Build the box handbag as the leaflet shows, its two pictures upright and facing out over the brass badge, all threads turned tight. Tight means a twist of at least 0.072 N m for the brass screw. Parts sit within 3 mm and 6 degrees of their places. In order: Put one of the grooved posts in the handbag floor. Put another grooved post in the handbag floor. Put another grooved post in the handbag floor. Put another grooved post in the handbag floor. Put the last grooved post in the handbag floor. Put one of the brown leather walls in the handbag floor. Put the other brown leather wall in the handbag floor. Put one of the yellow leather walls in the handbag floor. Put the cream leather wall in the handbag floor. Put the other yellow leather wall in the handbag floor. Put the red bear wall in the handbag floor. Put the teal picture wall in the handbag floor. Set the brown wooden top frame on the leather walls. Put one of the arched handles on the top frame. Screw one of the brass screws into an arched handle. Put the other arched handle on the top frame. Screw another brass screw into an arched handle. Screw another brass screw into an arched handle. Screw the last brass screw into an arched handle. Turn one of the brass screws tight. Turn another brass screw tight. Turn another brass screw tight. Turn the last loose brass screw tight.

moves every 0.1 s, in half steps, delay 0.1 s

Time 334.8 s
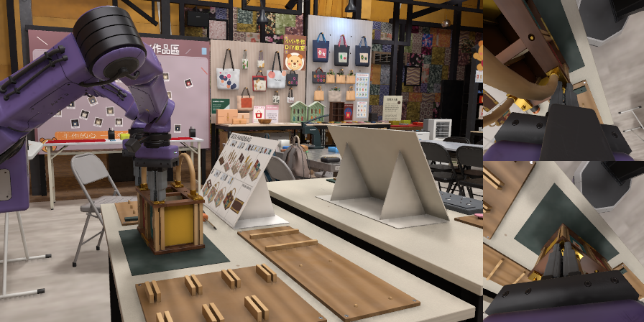C508 R455558492500600500404500527008e455476412 L434558537499600500404499527008e373479590

hold
R500500502500478500507e507514496 L500500502500478500507e496498501
R500500502500438500500 L500500502500438500500
R500500502500398500500 L499500502500398500500
R500500500500374500500e520544489 L500500498500374500500e493454471
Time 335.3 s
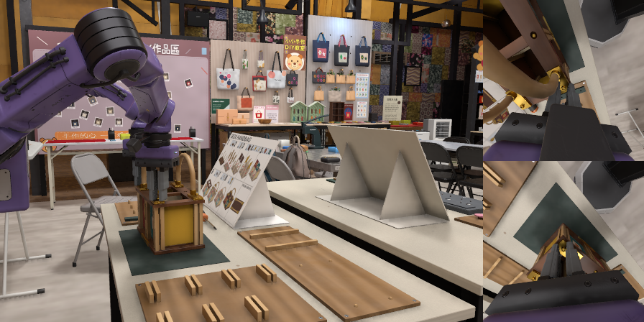C508 R455558492500600500401500511015e456479412 L434558538499600499401499510015e373477589

R500500498500364500500 L498500499500366500500
R500500500500362500500e520550489 L500500498500364502500
R500500500500362500500 L500498500500362502500
R500500500500362500500 L500498500500362502500e497448451
R500500500500410500500 L500498500500410500500
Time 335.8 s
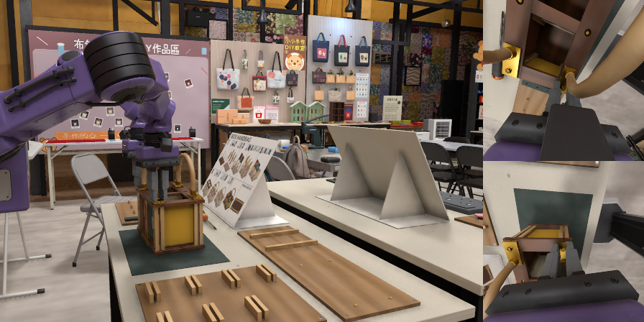C508 R455558492500600500432500427015e459488410 L434558537499600499431499427015e372467580

R500500500500494500500 L498500500500494500500
R500500500500576500492e493478504 L498500500500576500492
R500500502500628500500 L499502502500626500500
R500500502500648500500e485460506 L498500500498646499500e504560552
R500500502500652498500 L500500500498652499500
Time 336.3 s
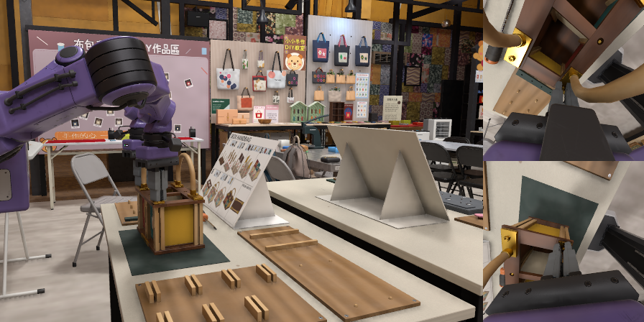C508 R455558492500600500422500438008e458485410 L434558537499600500422499438008e372470584

R500500502500654498500e480454511 L500500500498654499497e505566546
R500500502500654498497 L500500500500654498500
R500500502502604500504 L500500500500604498500
R500500502500516500500 L500500500500514500500e499508506
R500500502500428500510 L500500500500428500507
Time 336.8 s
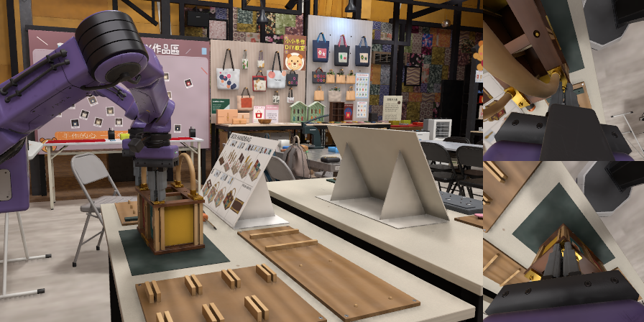C508 R455558492500600500404500527008e455477412 L434558537500600499404500527008e373480590

R500500502500374500507e522546489 L500500500500374502500
R502500500500354500500 L500500500500354502500
R502500500500350500500 L500500500500348502500e494444458
R500500500500348500500 L500500500500348502500
R500500500500348500500e518550489 L499500502500348500500
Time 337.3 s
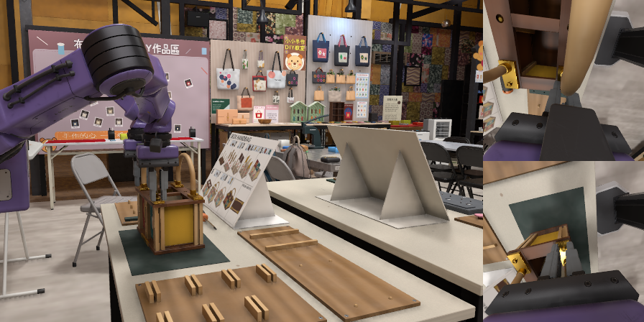C508 R455558492500600500415500447015e459486410 L434558537499600499415499447015e372470583

R500500500500398500500 L499498502500398500500
R500500500500486500500 L499498502500486500500e498498500
R500500500500572500492 L500500500500572500492
R499500502500626500500 L500500500500626500500
R500500502500646500500e483454506 L500500502500646498500e506560550
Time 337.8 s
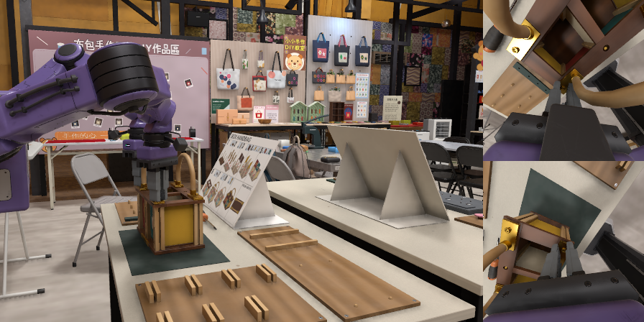C508 R455558492500600500435500424009e459487410 L434558537499600499435499424008e372468582

R500500502500652500500 L500500500498652499500
R500500502500654500497e480454511 L500500500498652499500
R500500502500654498500 L500500500498652499497
hold
R500500502500516500500e499496502 L500500500500514500500e499508506
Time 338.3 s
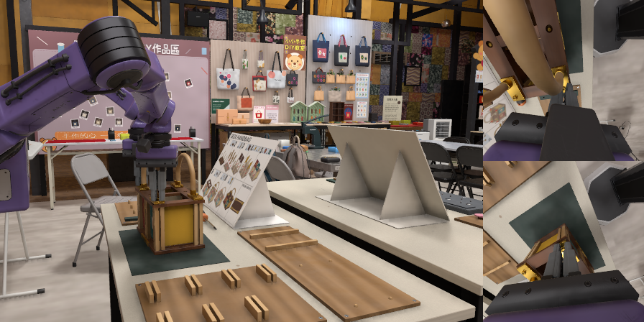C508 R455558492500600500401500516008e455477412 L434558537499600499401499516008e373480590

R500500502500430500507 L500500500500428500507
R500500502500374500500e522548489 L500500500500374502500
R502500500500354500500 L500500500500354502500
R500500500500348500500 L500500500500348502500e494442458
R500500500500348500500 L500500500500348502500
